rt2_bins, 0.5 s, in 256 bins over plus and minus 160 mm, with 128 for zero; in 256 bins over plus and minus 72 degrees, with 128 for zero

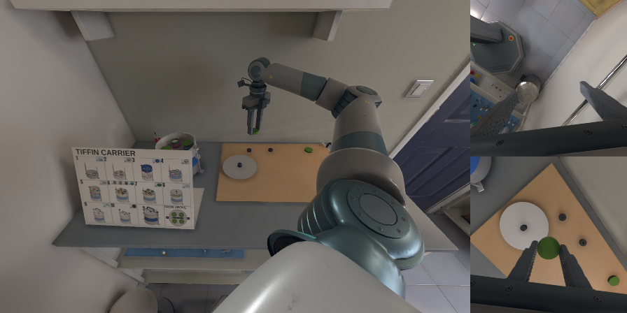R 510 -579 1060, 0 0 -100, -4 -100 0, 45. L 199 553 1194, 0 0 -100, 0 100 0, 128. Base. Head -45 41. Camera 112 -59 1460, 53 -53 -66, -70 -71 0

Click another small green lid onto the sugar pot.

0 193 199 131 128 128 127 185 128 128 128 128 128 128 0 128 128 128 128 128
